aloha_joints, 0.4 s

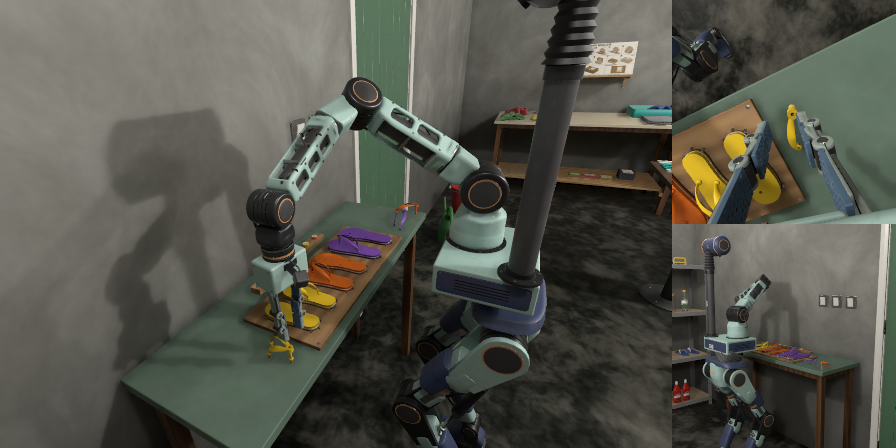R joints -12 53 61 96 -51 64 -80, 343 412 92, -1 -1 -100, 18 98 -1, 34. Torso joints 346. Base. Camera -40 858 612, 44 -78 -44, -88 -47 -6
[-0.217, 0.932, 1.069, 1.677, -0.899, 1.120, -1.401, 0.25, 0.346, 0.000, 0.000, 0.000]

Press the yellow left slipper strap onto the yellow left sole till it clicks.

[-0.254, 0.989, 1.052, 1.666, -0.948, 1.094, -1.499, 0.25, 0.346, 0.000, 0.000, 0.000]
